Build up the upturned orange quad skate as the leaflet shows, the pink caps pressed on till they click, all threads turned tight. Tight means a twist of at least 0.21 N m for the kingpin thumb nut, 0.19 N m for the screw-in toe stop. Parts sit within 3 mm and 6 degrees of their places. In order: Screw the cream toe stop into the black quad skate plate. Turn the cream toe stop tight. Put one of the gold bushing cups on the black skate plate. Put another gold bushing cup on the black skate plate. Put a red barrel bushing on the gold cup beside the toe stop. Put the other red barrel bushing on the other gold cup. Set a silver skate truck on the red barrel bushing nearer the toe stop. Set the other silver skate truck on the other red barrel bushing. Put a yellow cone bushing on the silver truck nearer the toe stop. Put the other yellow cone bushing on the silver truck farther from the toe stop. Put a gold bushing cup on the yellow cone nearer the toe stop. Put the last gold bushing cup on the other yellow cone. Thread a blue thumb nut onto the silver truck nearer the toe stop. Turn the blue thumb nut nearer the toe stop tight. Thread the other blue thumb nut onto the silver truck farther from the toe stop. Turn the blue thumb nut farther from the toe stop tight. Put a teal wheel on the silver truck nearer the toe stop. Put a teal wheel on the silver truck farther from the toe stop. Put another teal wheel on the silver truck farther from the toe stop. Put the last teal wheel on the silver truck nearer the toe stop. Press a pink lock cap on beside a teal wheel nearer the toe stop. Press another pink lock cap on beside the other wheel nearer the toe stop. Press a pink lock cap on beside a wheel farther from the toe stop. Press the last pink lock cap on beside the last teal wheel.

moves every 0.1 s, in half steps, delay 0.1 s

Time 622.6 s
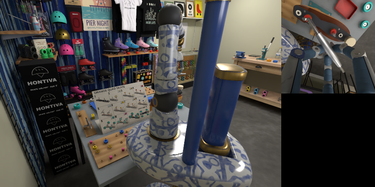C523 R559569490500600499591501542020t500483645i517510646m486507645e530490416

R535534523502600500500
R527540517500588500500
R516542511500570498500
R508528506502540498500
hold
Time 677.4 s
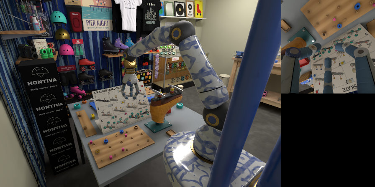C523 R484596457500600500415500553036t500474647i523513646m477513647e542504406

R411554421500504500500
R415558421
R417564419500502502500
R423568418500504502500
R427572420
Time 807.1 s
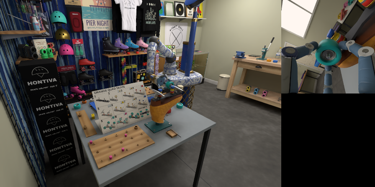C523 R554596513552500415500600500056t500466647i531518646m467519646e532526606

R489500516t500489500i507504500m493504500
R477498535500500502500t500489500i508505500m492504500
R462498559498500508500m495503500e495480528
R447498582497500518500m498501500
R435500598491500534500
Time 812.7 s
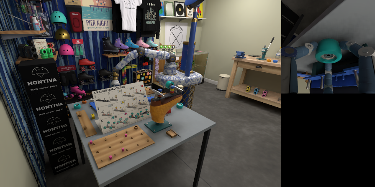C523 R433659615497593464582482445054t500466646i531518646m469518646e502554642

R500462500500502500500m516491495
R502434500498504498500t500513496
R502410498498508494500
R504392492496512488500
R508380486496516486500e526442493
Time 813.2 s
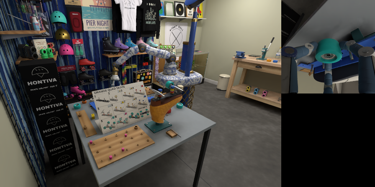C523 R434643615497593463578479442054t500466646i531518646m470518646e504545642

R511376480493520484500e528444489
R517378471493524480500
R521382463491528474500
R525384455491534470500
R532390445491538466500
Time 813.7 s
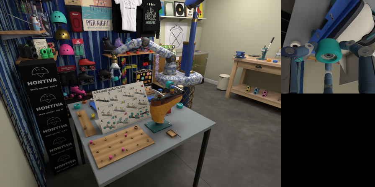C523 R438610607504590456558462428054t500466646i531518646m470518646e512530640

R538398435491540462500
R544408425491542456500
R547418418492544452500
R553430412494546450500
R557440408496546446500
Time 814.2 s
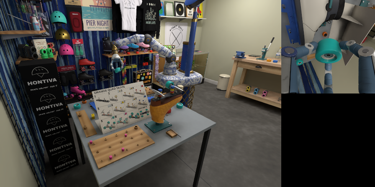C523 R449585587516582445507443418054t500466646i531518646m470518646e517523636

R561450404498546442500e515496466
R563460400500544440500e517498463
R565472396502542440500e515502468
R565480398504540440500e515504466
R567490398506538440500
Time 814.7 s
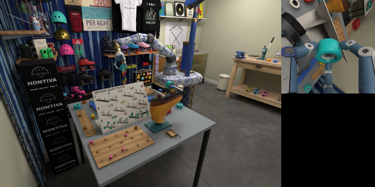C523 R465574559531568434445456429054t500466646i531518646m470518646e522522627

R569498396506536440500
R569508396508532440500
R569518398510528442500i484489494m515490495
R567528400510524446500
R567536402510522450500
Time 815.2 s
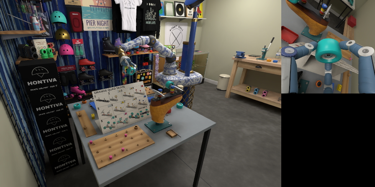C523 R483575530544552426414501450054t500466646i531517646m469518646e525525616

R565546406511520454500
R563554408511516458500e508548450
R557562416509512464500e508556450
R552566424507510472500
R540558443503508480500
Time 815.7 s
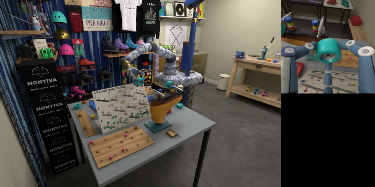C523 R500589504551539423416540464054t500466646i531517646m469518646e526537604

R527542463502504490500
R513524482500502496500
hold
hold
hold
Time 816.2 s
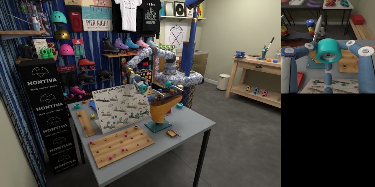C523 R505596497552536422418547467054t500466646i531517646m469518646e527545598

R514496512500504500500
R533492521498506498500
R541490527498508498500
R537494521500506500500
R528496505500504500500
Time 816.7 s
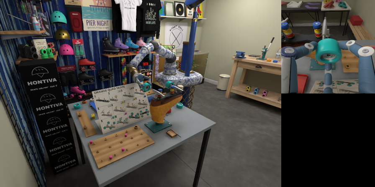C523 R511595501548534419417547471054t500466646i531517646m469518646e530535601

R518498491
R512502486
R508502488
R506504490
R506506492
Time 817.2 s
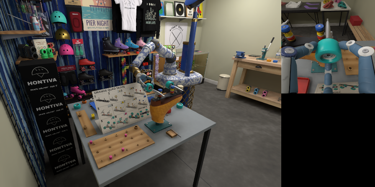C523 R515595498547534419416547471054t500466646i531517646m469518646e532532601

R504504494
R504502496
R504500496
R504498494
hold
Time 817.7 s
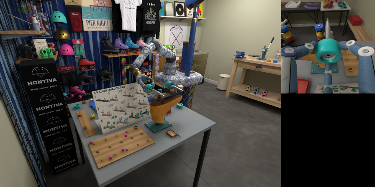C523 R516596497547534419416547471054t500466646i530517646m469518646e532533600

R504498496
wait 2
R496498508
R489498518
R481500525
R477500525
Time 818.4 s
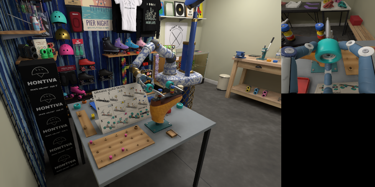C523 R515596499547534419417547471054t500466646i530517646m469518646e532533601

R472498507500496500500
R468498485502492502500
R463500473502492502500
R467500475502494502500
R480500487
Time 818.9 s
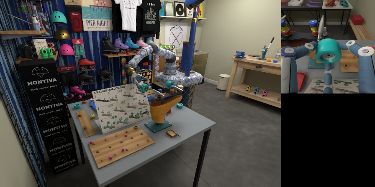C523 R506596498551536422418547468054t500466646i530517646m469518646e528540600

hold
hold
hold
R516496509498502498500
R533492519498504498500e520448509
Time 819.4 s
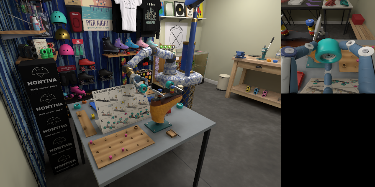C523 R505596497551536422418546468054t500466646i530517646m469518646e526545599

R541490525498506498500
R539494521498506498500
R528498505
R518498489
R512500486
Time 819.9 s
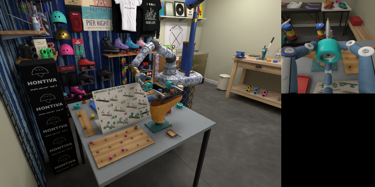C523 R514595500548533419417547470054t500466646i530517646m469518646e531532602

R508502488
R506504492
R506506492i485488494
R506504494
R504504496
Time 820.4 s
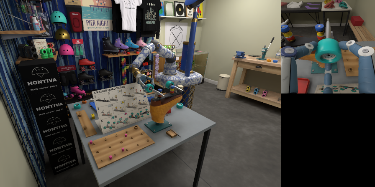C523 R516596497548534419417547470054t500466646i531517646m469518646e532534600

R504502496
R504500494
R504500494
hold
hold
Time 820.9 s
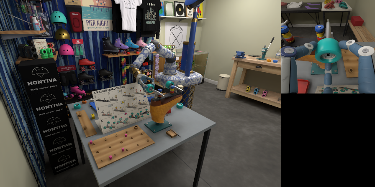C523 R516596496548534419417547470054t500466646i531516646m470518646e532534600

hold
R508500490
R513500480i483490494m513491495
R515500476
R515500480
R512500486
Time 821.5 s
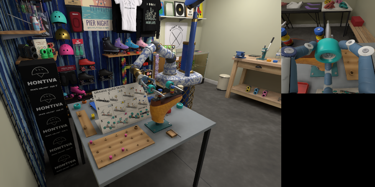C523 R518596492549534419417547470054t500465646i531516646m470517646e533536598

R506500492
hold
R502500498
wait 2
Rt500507498i492495497m507495498
R500500500t500499500i500499500m501500500
Ri501500500m499500500
Rt500499500i501501500m499501500
Rt500498500i501501500m498501500
R500500502t500497500i502501500m498501500
R491500516t500494500i505503500m495503500
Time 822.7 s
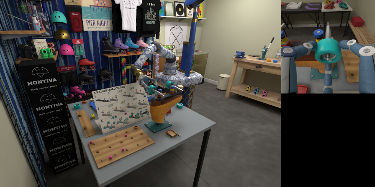C523 R520596490548534419417547470059t500463646i533518646m468519646e534536597

R481500531i505504500
R475498537i503503500
R477498535
R485500522
hold
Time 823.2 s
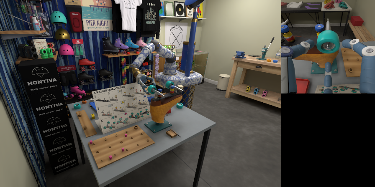C523 R515596498548534419417547470070t500457646i537522646m463521646e531534601

hold
R500498500
R498498504502500500500t500502500i498499500m502499500
R492494514520506499500t500508500i493496500m506496500
R485488528544512499500t500512500i490494500m510494500
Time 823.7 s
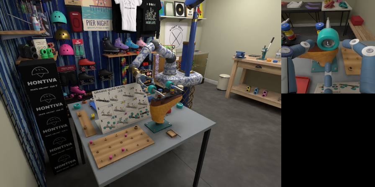C523 R515596499548534419417547470069t500458646i537522646m463521646e531533601

R479480543562520498500t500512500i490494500m509494500
R474476551574528500500t500507500i490494500m509495500e562452492
R470470559580536503500t500505500i496498500m503498500e568460486
R470464561580542507500t500503500i496498500m503498500e563474482
R470458567578548512500t500501500i499499500m501500500
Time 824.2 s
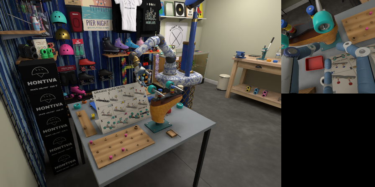C523 R508592512534573441418554519041t500472646i524514646m475514646e544521600

R470456573577550518500t500505498i493496498m507497498
R472448579569550522500t500501500i499499500m502499500
R475444581559546524500t500504499i495497498m504498499
R482450569541534521500t500498501i502501501m499500501
R490464548524520513500
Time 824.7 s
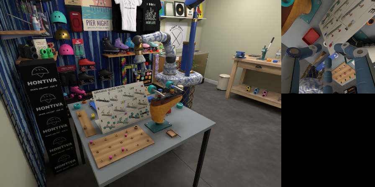C523 R500580534506599489437512577032t500476646i520512645m479513645e556519596

R495480528512508506500
hold
hold
R500500500
hold
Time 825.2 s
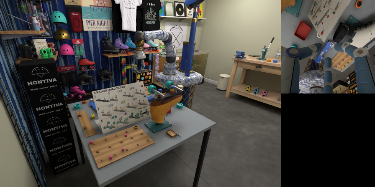C523 R499575541500600500444500583035t500474646i522513646m478513646e558517596

B499503502
B497509505
B494516508
B491522511
B488526513
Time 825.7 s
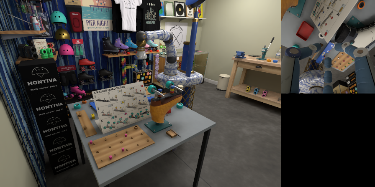C523 R503575537500600500443500582035t500474646i522513646m478513646e562517593

B487530516
B486534518
B485536518
B484537519
B485536519
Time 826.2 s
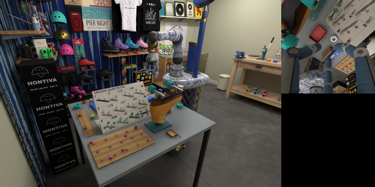C523 R524575518500600500438500578035t500474646i522513646m478513646e579518578

B485535518
B486533516
B488529515
B491524512
B493518509
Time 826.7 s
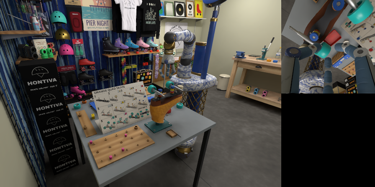C523 R549575500500600500433500574035t500474646i522513646m478513646e599518564

B495512506
hold
hold
hold
hold
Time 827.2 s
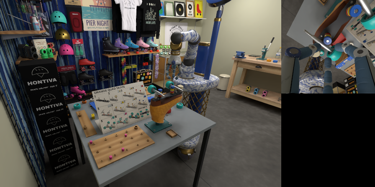C523 R556575495500600500431500573035t500474646i522513646m478513646e606518560

hold
R500494500500464500500
R502492502500426500500
R502496502500410500500
R502502500500408500500
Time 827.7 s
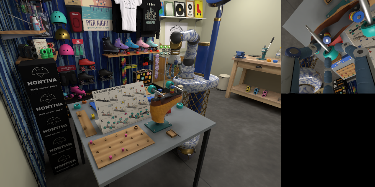C523 R556574496500600500414500552035t500474646i522513646m478512646e605517561

R502506500498406500500
R504510500498406500500
R502510500500406500500
R502512500500406500500
R500512500500406500500
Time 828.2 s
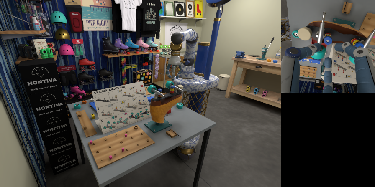C523 R557576496500600500406500467035t500474646i522513646m478512646e602515563

R502512502500406500500
R500518500500408500500
R500522500500416500500e496500502
R500514500500448500500
hold
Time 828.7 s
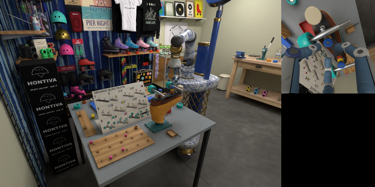C523 R557580496500600500463500407035t500474646i522513646m478512646e600514564

R500500500500498500500
hold
R500502502
R500516502
R502532502
